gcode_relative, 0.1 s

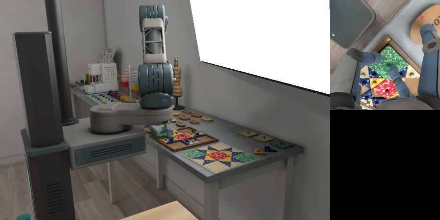R 354 203 40, 4 -2 -100, 100 1 4, 27, tips 0 -22 157, 97 0 156, 0 24 157, -97 0 156. Base. Camera -245 -963 465, 46 85 -24, 87 -48 -3

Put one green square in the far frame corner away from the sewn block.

G91 G1 X0.3 Y0.6 Z-1.7 A0.0 B0.0 C0.0 S12.7
